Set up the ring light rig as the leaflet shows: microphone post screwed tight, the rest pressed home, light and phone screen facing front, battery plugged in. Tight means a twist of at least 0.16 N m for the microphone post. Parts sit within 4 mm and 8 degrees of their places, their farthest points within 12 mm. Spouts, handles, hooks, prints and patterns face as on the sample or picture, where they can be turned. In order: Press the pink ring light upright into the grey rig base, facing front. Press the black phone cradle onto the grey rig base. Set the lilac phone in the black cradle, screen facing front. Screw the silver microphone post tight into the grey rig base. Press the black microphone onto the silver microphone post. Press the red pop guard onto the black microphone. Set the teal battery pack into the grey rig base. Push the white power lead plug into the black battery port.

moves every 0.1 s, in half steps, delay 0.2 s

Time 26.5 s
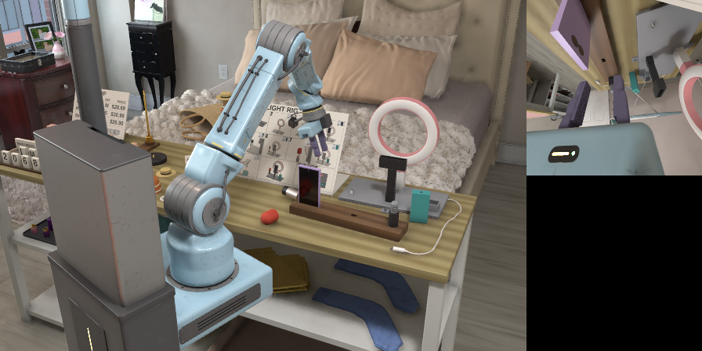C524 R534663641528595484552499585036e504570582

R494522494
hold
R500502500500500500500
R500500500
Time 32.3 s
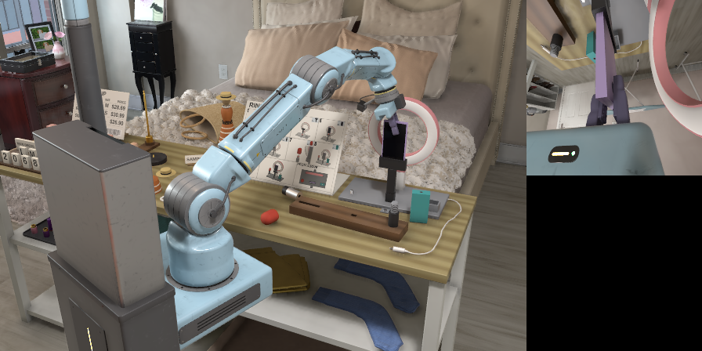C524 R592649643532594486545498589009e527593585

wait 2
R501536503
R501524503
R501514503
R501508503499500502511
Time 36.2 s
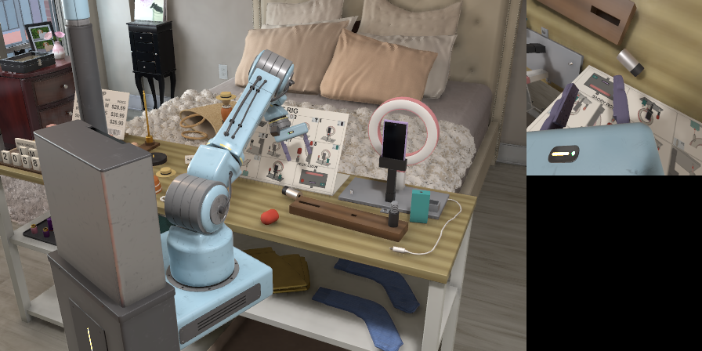C524 R514679659531586460405525479055e501596608

R462552506477446517500
R466552504479448518500
R483550497486462513500
R497546489492478507500
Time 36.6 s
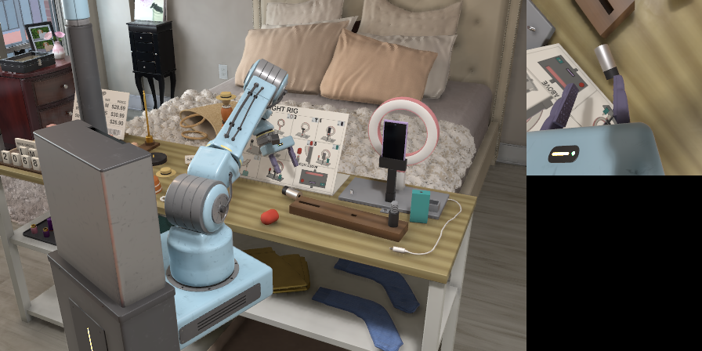C524 R506690661537583459421506440055e498603614

R500528491496490503500
R501510498
hold
hold
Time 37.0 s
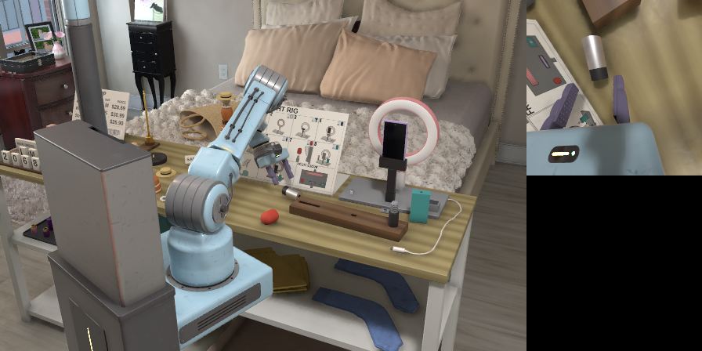C524 R505697659539583460427501431055e498606615

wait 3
R515518494500500500491
R529538489500500500485
R533546486
R524540486500500500495
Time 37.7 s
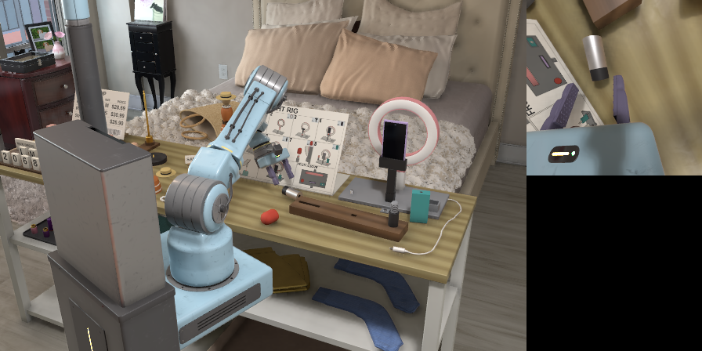C524 R507699659539583460427501431049e500608615

R514524492
R506510497500500500462
hold
R502500501
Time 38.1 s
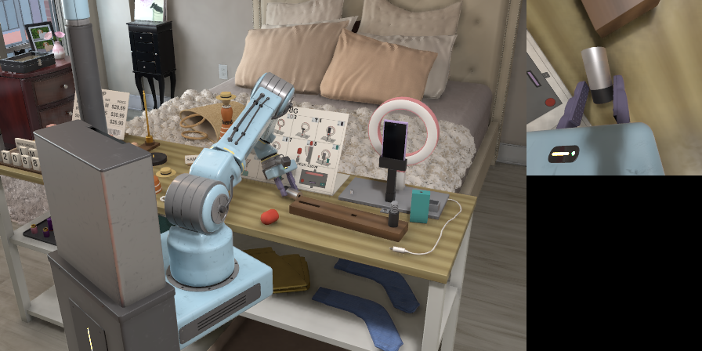C524 R512706656539583460427501431036e503611615

hold
hold
R503468499500502500500e503480490
R508438498503504499500e509456475
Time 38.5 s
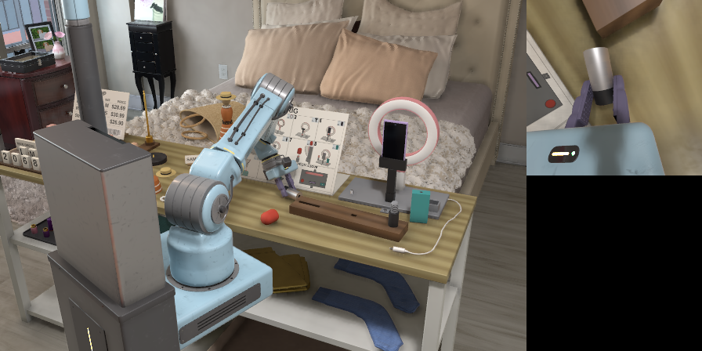C524 R512706657539583460427501431029e503612615

R523432488514512496500
R541446480524520495500
R557456477534530492500
R563464478543538490500
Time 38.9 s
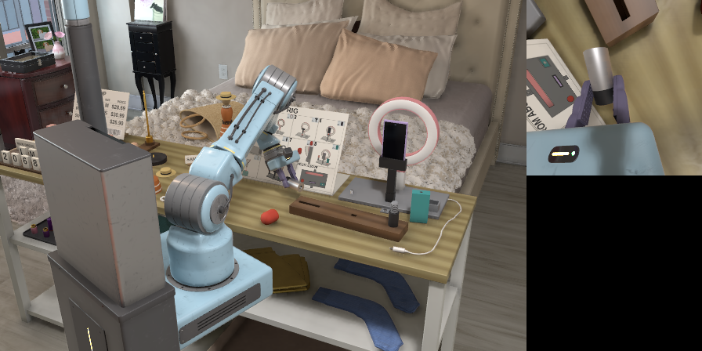C524 R516695655538585463423506436029e507601607

R561474486545540489500
R558478491546542487500
R553482500546542487500e531474453
R548486504546540487500
